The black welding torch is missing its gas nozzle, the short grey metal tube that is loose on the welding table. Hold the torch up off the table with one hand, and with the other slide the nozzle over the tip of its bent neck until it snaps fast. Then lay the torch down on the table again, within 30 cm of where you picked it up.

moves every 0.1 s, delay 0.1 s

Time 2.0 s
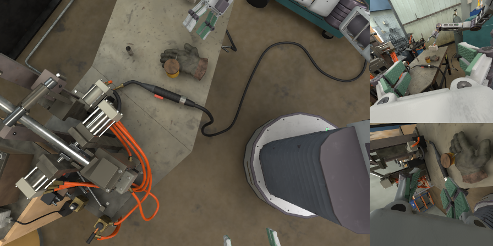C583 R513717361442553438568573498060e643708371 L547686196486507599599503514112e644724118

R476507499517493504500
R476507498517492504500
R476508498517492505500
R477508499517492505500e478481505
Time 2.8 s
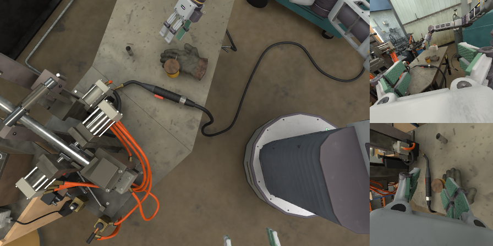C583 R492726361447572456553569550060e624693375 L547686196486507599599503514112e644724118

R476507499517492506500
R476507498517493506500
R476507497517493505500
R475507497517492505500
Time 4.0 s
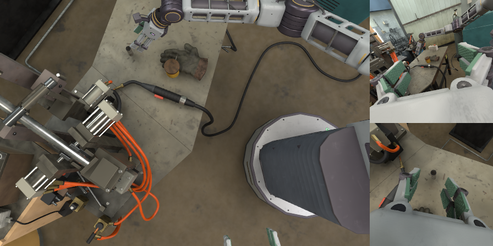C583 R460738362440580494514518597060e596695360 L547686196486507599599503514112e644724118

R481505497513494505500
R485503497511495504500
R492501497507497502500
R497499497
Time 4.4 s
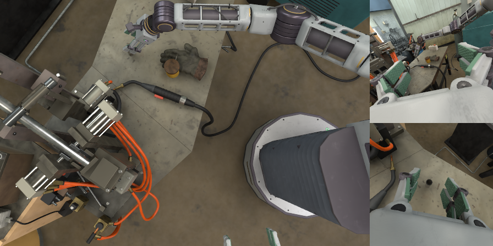C583 R452740362437577502505502600060e590695354 L547686196486507599599503514112e644724118

hold
hold
hold
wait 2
R502496498
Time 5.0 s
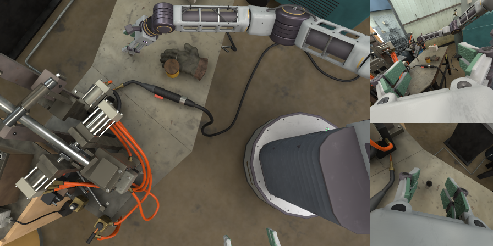C583 R451741361436577503504500600060e589696353 L547686196486507599599503514112e644724118

R503496497
hold
hold
R501497500
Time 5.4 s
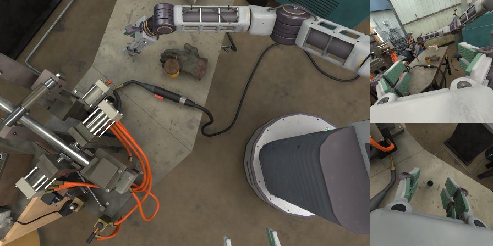C583 R452740361436577503504500600060e589696353 L547686196486507599599503514112e644724118

hold
R501504500
R500514501
R498524501500500501500
R497530501
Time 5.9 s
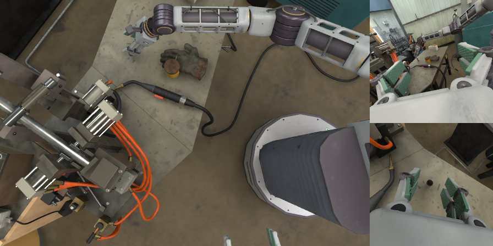C583 R451743361436577503504500600060e589696352 L547686196486507599599503514112e644724118

R496531502
R494527501
R494519500
R495513499
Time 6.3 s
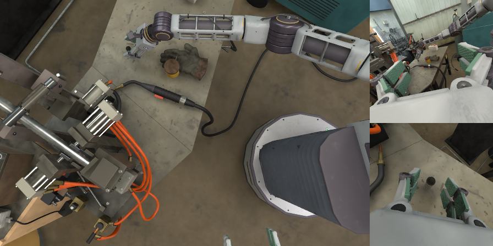C583 R449757362436577502504500600060e585699346 L547686196486507599599503514112e644724118

R498506500
R500501499
hold
R502497499500501500460
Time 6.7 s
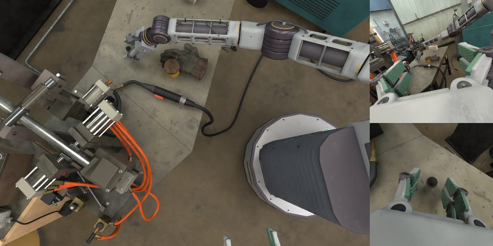C583 R447761362436576503504500600060e582699342 L547686196486507599599503514112e644724118

R502498499500501500460
R502498499500500500460
R501497499500500500460
R501497500500500500478
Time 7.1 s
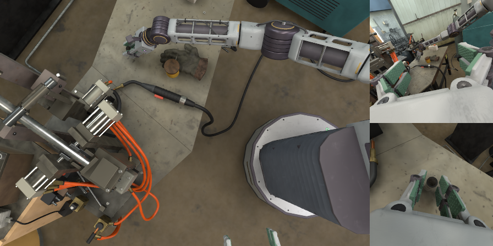C583 R447761362436577503505500600022e582699342 L547686196486507599599503514112e644724118

R502497499
hold
hold
hold
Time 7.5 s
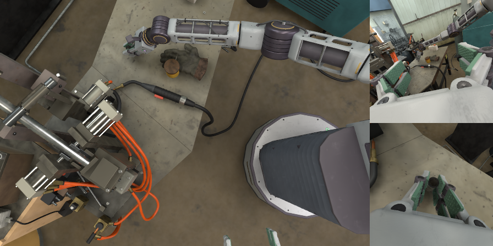C583 R447761362436577503505501600020e582699342 L547686196486507599599503514112e644724118

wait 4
R502486498 L500500501498501503460
R503475496 L499502503495503505460
R507468488501500501500 L498504505493505507460
R511467478 L497506505491505509464
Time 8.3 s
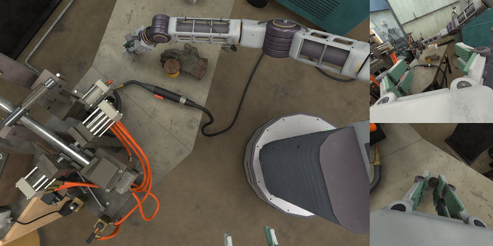C583 R447756362436577503505500600020e584699344 L546687197488510599599507511096e642723118

R516470468500499500500e515499519 L497507506490505511500
R519474461 L496507506489506512500
R521481455500498499500 L496508506488507512500
R523485451 L495509506487507512500
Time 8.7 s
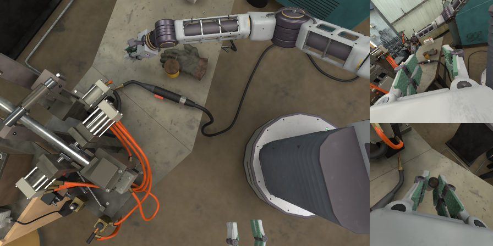C583 R453745349435576504505499600020e591699353 L544691200494522597597523501060e636720118

R524489449500498499500 L495510507487507513500
R525492447 L496510507487507513500
R525495447500498499500 L496510507487507513500
R525498447500498499500 L495510507487506513500
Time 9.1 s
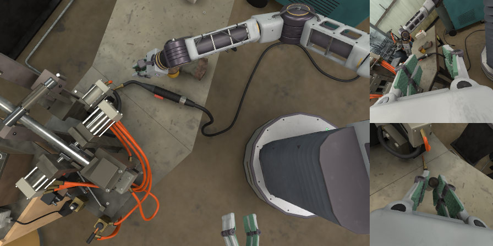C583 R461740331435576502502499600020e596701356 L542695203498537593592537487060e628716119

R525500448499498500500 L495510507487506513500
R525502447499497500500 L495509506487507513500
R525503448e498510490 L496509506487507513500
R525505448500498499500 L495510506487507513500
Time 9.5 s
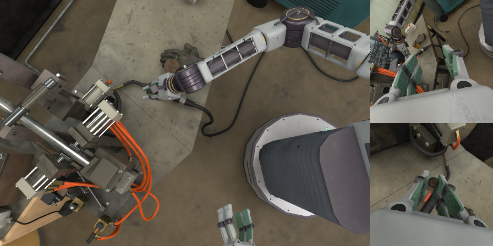C583 R472740309436576501500499600020e598705355 L540700206498554584581550470060e622712119

R525507448500497500500 L495510506488507513500
R525509448500497500500 L495509506488507513500
R524511449499497500500 L495509507487507513500
R523513450499497500500 L495509506487507513500
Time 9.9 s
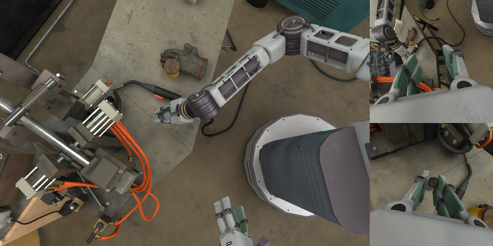C583 R484744284436577498496499600020e598710350 L537705209495569572565557449060e618708121

R522517452 L495510506488507513500
R519520454500498501500e496515477 L494509506488507513500
R514520462500498501500 L494508506488507513500
R509518474500498500500 L495508507488507512500
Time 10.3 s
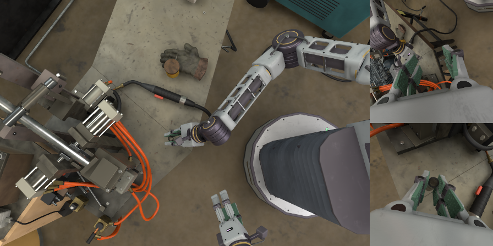C583 R492752264436576495492500600020e597717341 L534710212488580559547557433060e614705122

R505513485 L496507506490506510500
L497504504492505508500
L498502502495503506500
R501498500
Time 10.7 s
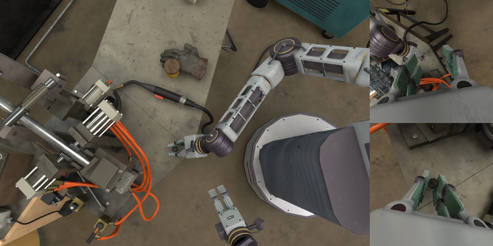C583 R494758256436576494491500600019e597720336 L532713214481585549534553422060e611703123

hold
hold
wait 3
R500498501 L502498500
R500499501
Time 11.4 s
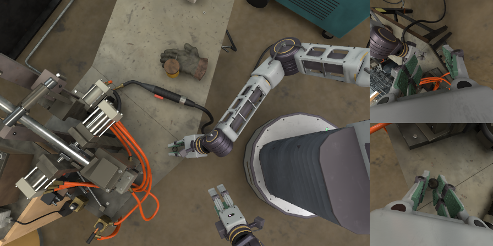C583 R494758256436576494491500600019e597720336 L531714215479586547530551420060e611703123

hold
L501498499
hold
hold
R500500500500500499500
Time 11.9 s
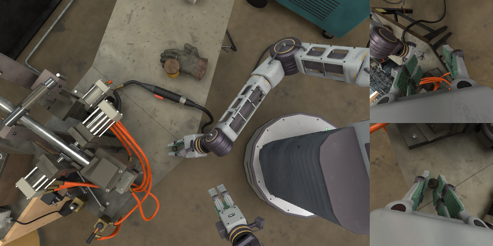C583 R494758257436576494491500600019e597720336 L531713215479586547530551420060e611703123

R500502500500500498500
R500503499
R500503499
R501502500
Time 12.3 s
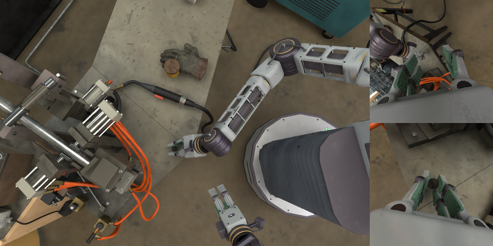C583 R494759257437578494491500600019e596720336 L531713215479586547530551420060e611703123

R501501500
R501500500
R501500500
R501501500
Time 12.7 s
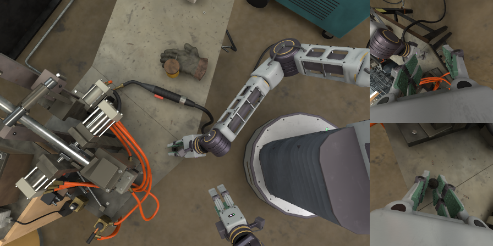C583 R494761257437578494491500600019e597721335 L531713215479586547530551420060e611703123

R501502500
R501498500
hold
hold
hold
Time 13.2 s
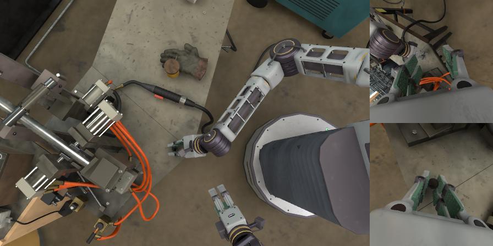C583 R494761257437578494491500600019e597721335 L531713215479586547530551420060e611703123

hold
hold
R501498500500500500531
hold
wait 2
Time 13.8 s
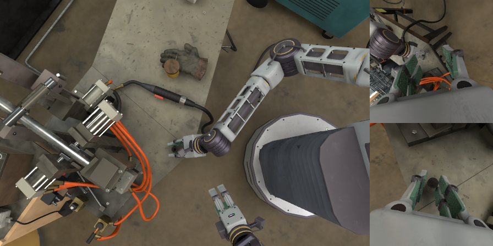C583 R494761257437578494491500600037e597721335 L531713215479586547530551420060e611703123

hold
hold
R502494500500500500520
R505484500
R509472502 L500499502499500501500
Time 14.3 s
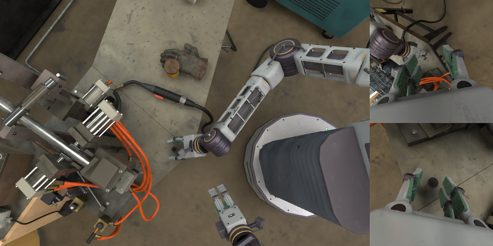C583 R494760257437578494491500600052e597721335 L531713215479586547530551420060e611703123

R512462507500502500500 L496502507497501503500
R511462516500504500500 L491505515495502505500
R507471532500508499500 L487510523492504508500
R503484546500512498500 L483513530490504510500
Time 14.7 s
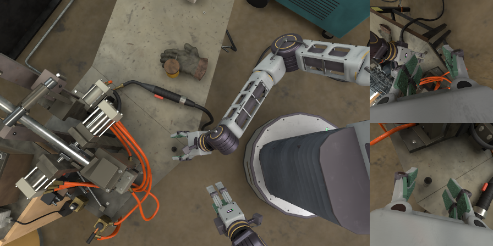C583 R498746260437577495493501600070e597718340 L529715218476587544527549417060e609702126

R500493553500514498500e508490521 L481516535488504511500
R499497554500515498500e509489520 L481518537487504511500
R498498553500515498500e509490518 L482519537487505512500
R498498552500514498500 L483519535488505513500
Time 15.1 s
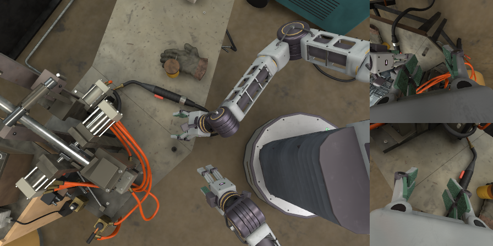C583 R498743281439579507512501599070e601714349 L521722232466589531515537409060e600700138

R499499551501514498500 L484520533488504513500
R499498546501513499500 L483519531488503513500
R499498537500511499500 L482518528487504513500
R500498527500508499500 L480518524488504512500
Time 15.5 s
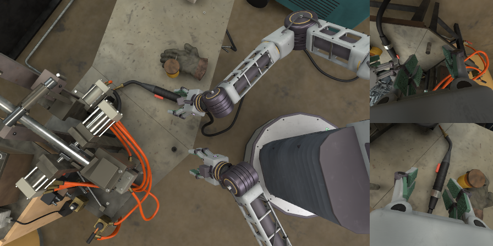C583 R497742302444580519532500595070e605710356 L513731246452586517504522402060e594698152

R501498514 L478516519489504512500e492493530
L478514514490504510500e494493526
L481510508493503508500e496495521
L486506504495502506500
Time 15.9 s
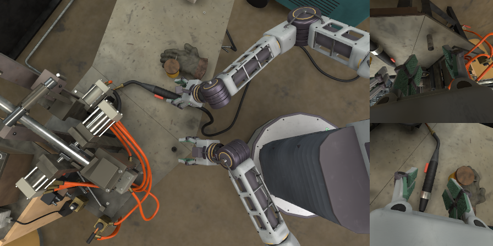C583 R497743310446581522538500592070e607709358 L504739255440580506496504400060e591695165

hold
R501498499
hold
hold
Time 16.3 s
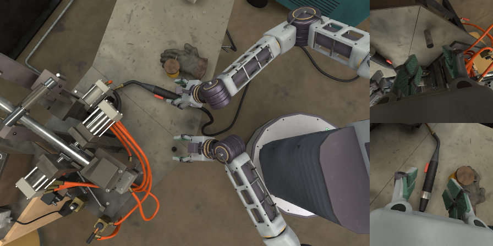C583 R497742309446581523538500592070e607709358 L500741256436577504494499400060e590694168

hold
R500507500 L499507499
R498517501 L496517498
R497528503500501500500 L494527498
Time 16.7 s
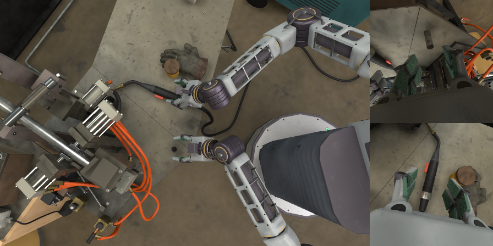C583 R497745309446581523538500592070e607709358 L499743256436577504494500400060e590695168

R496532504 L493530498501500500500
R495530504e500507495 L493529499
R494524503e498505495 L492524499
R495518502 L494518499
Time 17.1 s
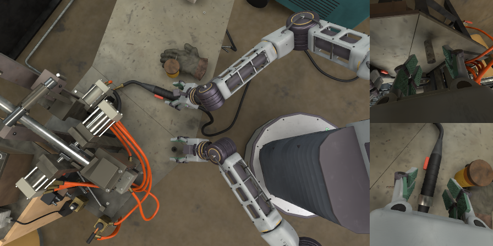C583 R495757311446581523539500592070e608712356 L496755256436577504494500400060e592699172

R497513501 L496512500
R499506501 L498505499
L500500499
hold
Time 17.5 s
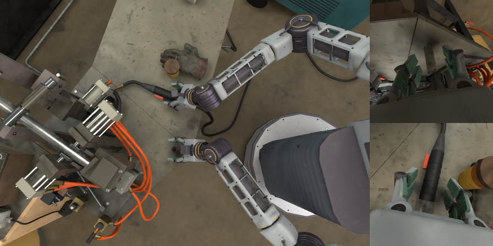C583 R493764312446581523539500592070e608714354 L494761256436577504494500400060e593701175

R501498499500500500460 L501498500500500500460
R501498499500500500460 L501498499500500500460
R501498499500500500460 L501498499500500500460
R501498499500500501460 L501498499500500501460
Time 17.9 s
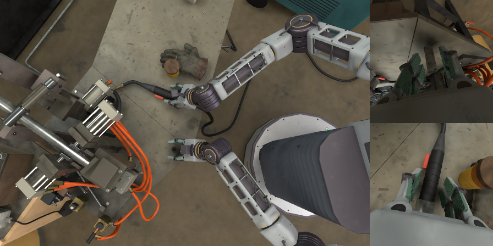C583 R493764312446581523539500592044e608714354 L494761256436577504494500400036e593701175

R501498500500500500465 L501498500500500501474
hold
hold
hold
R503496499501504500500 L503488500501500499500e496493499
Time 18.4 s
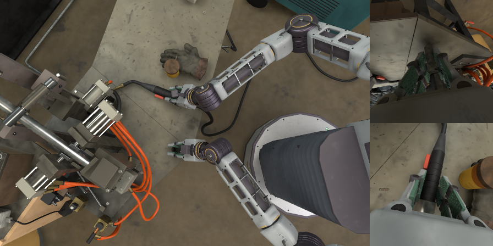C583 R493763312446581523539500592034e608714354 L494761256436576504494500400020e593701175

R505493499501508501500 L505477501503499498500
R507489496500513501500 L507470502506496494500
R509483495499516501500 L509471502510494491500
R513469491498514502500 L509471502512492490500
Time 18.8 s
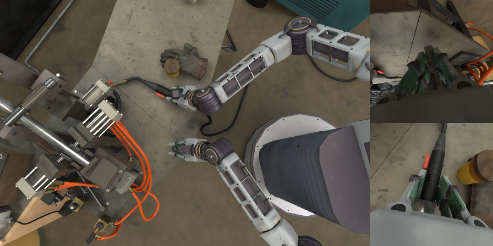C583 R494763312449581529549500587034e607716352 L495754256439579506496505400020e592698173

R519455490496509502500 L508473500513491490500
R524447499493501502500 L507473500514491489500
R527449510492493502500e520477535 L506476499514491490500
R525458516493489502500e526470540 L505479499512492491500
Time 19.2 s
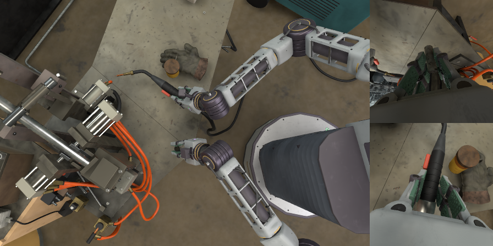C583 R502748309451582531560506580034e608715353 L498743257450585515511523403020e591698171

R522468516494488502500e527469536 L504483499510493492500
R519475514495489501500e525469531 L502485499509494493500
R515480511496491501500e521473524 L502488498508495495500
R512484509497493501500e516474519 L502489498506497496500
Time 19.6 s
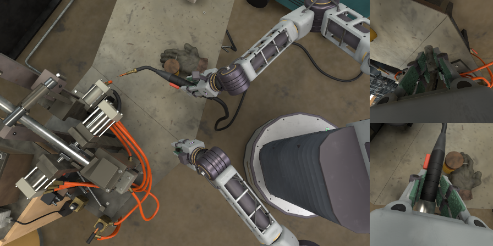C583 R511736316445583514545515588034e620702370 L500736257459588524525536410020e591697169

R511487507497493500500e513471518 L502490498505497497500
R511488506497493500500e513474515 L502491499505497497500
R511488506497493500500e515485509 L502491499505497496500
R512489507497493500500e520502503 L502490499506496496500
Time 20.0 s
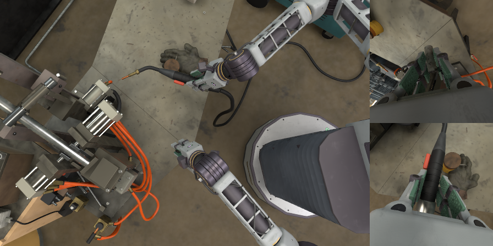C583 R515733319444582506536518591034e628690378 L500733257462588528530541414020e592698168

R513489508497492501500e525516498 L501488499507495496500
R515490509497491501500e527522495 L502488498508495495500
R515489510496490501500 L501486498508495494500
R518489512495487500500 L501483498510494493500
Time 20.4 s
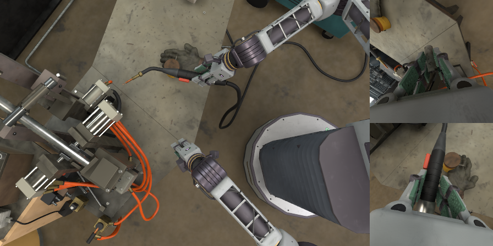C583 R519730322443582495525523594034e639696377 L500730257465587534538546420020e592698168

R522489514495484501500 L500480498513492492500
R524490515495482501500 L500479497514491491500e500499498
R524491513495482501500 L499478497514491491500
R523493511495482501500 L498478497515491492500
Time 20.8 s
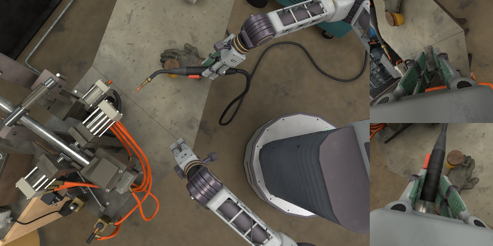C583 R527727327444580477503530595034e654703374 L500723256471585545552553433020e592698167

R523495509495481501500 L497480498515491491500
R521496506495481501500 L496481500514491492500
R521497504495482501500 L495482502513491493500
R519497500496482501500 L495487505510493494500
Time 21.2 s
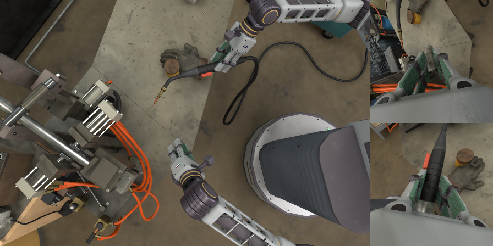C583 R538726333453575454473538589034e662708370 L498714256475576560568558455020e592699167

R516497497497483500500e496497503 L496491506506495496500
R511496492499486500500e492494505 L498495505503497499500
R507495490500490500500e491494505 L500497501
R504494492500494500500
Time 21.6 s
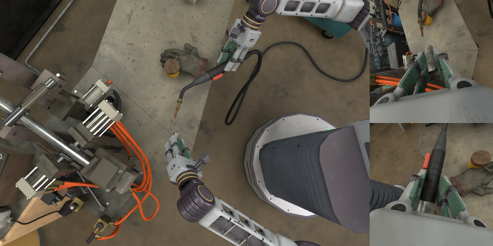C583 R544726332464572440452541578034e663708369 L495710258475571565575557467020e592699170

hold
hold
R501496500500500499500
hold
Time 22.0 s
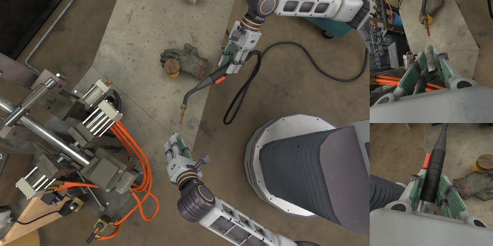C583 R545726330467572439448541575034e662707370 L495710258474571566575557467020e592699169

hold
hold
R502496499 L502497498
R502496498
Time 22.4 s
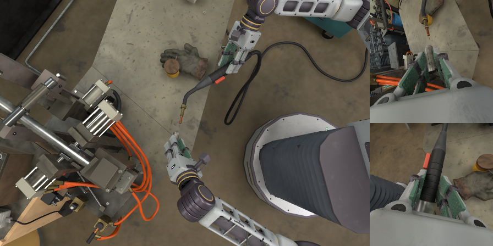C583 R544725330467572439448541575034e662707370 L495710258474571565575557467020e592699170

R502496499500499499500 L501497498
hold
R502496500500500499500
hold
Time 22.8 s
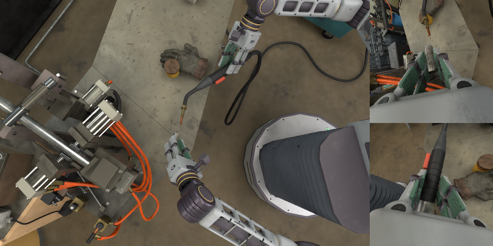C583 R545725330468572438448541575034e661707370 L495710258474571565575557467020e592699169

hold
hold
L505502505501500500500
L508506511
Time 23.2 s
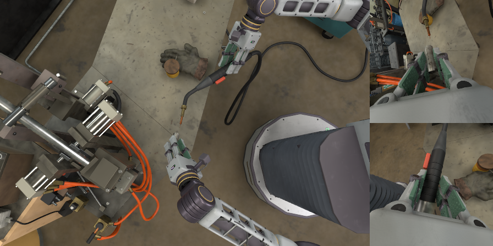C583 R545725330468572439448541575034e661707370 L495710258474571566575557467020e592699169

L509508514502500500500
L508507515
L507505516
L506503516
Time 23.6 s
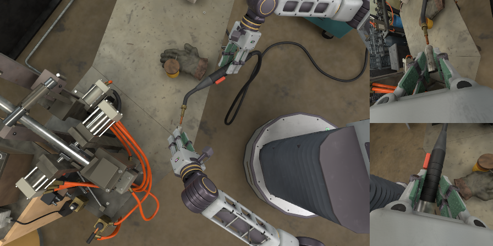C583 R545725330468572439448541575034e661707370 L498714265475570567575558468020e594702172

L506504516
L506503516
L505502515
L504501513
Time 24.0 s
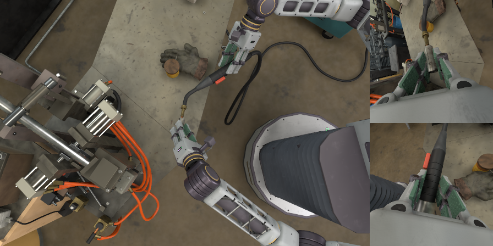C583 R545725330468572439448541575034e661707370 L500716272475570567575558468020e594702176

L503501508
L502499502500499500500
R501496499
hold
